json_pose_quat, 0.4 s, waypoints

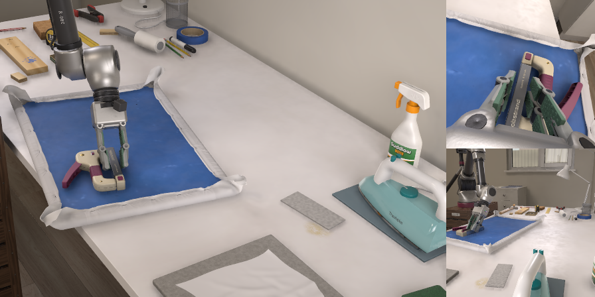R 566 -509 48, -17 -57 -80, -96 29 0, 31. Camera -109 -1913 998, 50 70 -51, 83 -56 4
{"arm": {"position": [0.566, -0.509, 0.048], "rotation": [0.253, 0.567, -0.762, 0.186], "gripper": 0.031}}

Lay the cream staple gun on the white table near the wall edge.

{"arm": {"position": [0.565, -0.509, 0.048], "rotation": [0.252, 0.568, -0.761, 0.186], "gripper": 0.000}}
